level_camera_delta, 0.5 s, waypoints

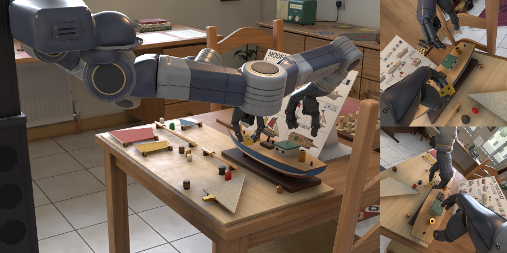R 292 475 1382, 3 100 -1, -51 2 86, 63, tips 15 8 124, 24 86 125, 6 85 125, -10 40 66, -22 39 60. L 155 531 1464, -1 100 0, -98 -1 -17, 19, tips 15 -30 124, 24 -64 125, 7 -64 125, -10 -43 56, -22 -42 51. Base. Camera 651, 0 32 95, 100 1 0

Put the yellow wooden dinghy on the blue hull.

R499499500500500500501t499500500i500499500m500500500r500501499l500500500 L564485528500460499485t501483495i499508498m499509496r500501500l500500500 B500500500
